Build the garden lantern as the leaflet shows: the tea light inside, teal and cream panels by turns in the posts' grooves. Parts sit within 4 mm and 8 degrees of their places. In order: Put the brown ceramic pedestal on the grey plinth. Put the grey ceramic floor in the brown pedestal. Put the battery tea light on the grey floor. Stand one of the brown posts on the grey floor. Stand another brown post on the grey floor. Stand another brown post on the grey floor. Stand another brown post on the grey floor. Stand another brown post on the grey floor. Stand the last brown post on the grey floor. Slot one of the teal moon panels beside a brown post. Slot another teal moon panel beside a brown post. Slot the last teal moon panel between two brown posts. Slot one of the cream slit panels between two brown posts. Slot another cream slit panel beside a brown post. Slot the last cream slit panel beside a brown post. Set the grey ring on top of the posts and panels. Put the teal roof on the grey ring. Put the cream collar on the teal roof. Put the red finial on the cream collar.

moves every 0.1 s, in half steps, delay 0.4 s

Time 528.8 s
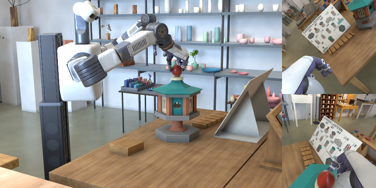C512 R538562662495589545599498513024t515519624i515571625m506544563r490542556l478542551e453552593 L526561807500600500427500569057t516490624i524417626m506417625r490459566l479461560e456556868

hold
R498502500
hold
hold
R500500500t501507499i501493499
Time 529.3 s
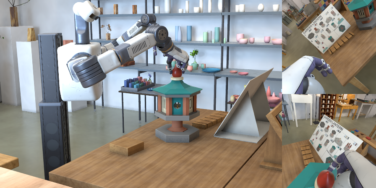C512 R538564662496589545599498513024t516519624i515571625m506544563r490543556l478542550e453553592 L526561807500600500427500569057t516490624i524417626m506417625r490459566l479461560e456556868

Rt499500500i500499500
R500496500t500498500i500502500
R500490500t500496500i500504500
R500478500t500490500i500511500m500499503r500499502l500499501
R500464500t499481500i500521500m500500506r500498506l501498505
R494446492t499485500m500499507r500499504l500499504e505480503
R483434484i500510499m500500506r500498504l501498504e496478501
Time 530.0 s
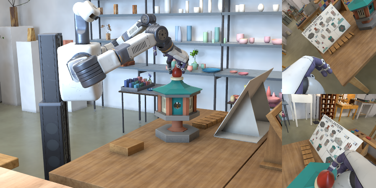C512 R538564662495589545599498513026t516518625i515573626m506544563r490543556l478542550e453553592 L526561807500600500427500569057t516490624i524417626m506417625r490459566l479461560e456556868

R461442459m500500505r500499505l501499504
R439458437l501499504
R431474429m500500502r500501503
R436482435m500500501r500500502
R447486448m500500501r500500501l500500501
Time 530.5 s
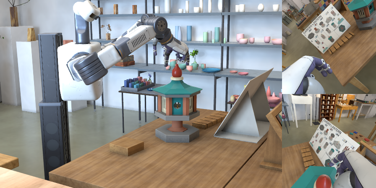C512 R537554661495589545599498513054t515500625i515594625m506543570r490541561l478540555e454550593 L526561807500600500427500569057t516490624i524417626m506417625r490459566l479461560e456556868

R459490459
R470492470
R479494476
R489496487
hold
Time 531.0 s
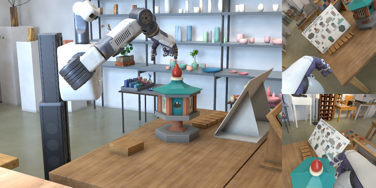C512 R522547645496589545599498513055t515499625i515594625m506544574r490540566l479539559e440554590 L526561807500600500427500569057t516490624i524417626m506417625r490459566l479461560e456556868

R500500502
hold
hold
hold
hold
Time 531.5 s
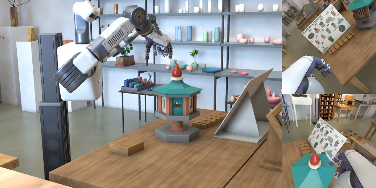C512 R517546640496589545599498513055t515499625i515594625m506544574r490540566l479539559e436556589 L526561807500600500427500569057t516490624i524417626m506417625r490459566l479461560e456556868

hold
hold
hold
hold
hold
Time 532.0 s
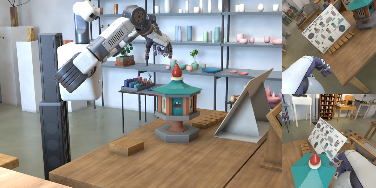C512 R517546641496589545599498513055t515499625i515594625m506544574r490540566l479539559e436556589 L526561807500600500427500569057t516490624i524417626m506417625r490459566l479461560e456556868

hold
hold
hold
hold
hold
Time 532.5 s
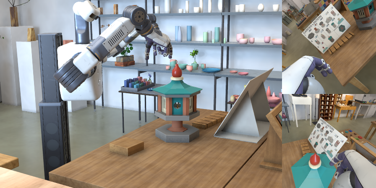C512 R517546641496589545599498513055t515499625i515594625m506544574r490540566l479539559e436556589 L526561807500600500427500569057t516490624i524417626m506417625r490459566l479461560e456556868

done
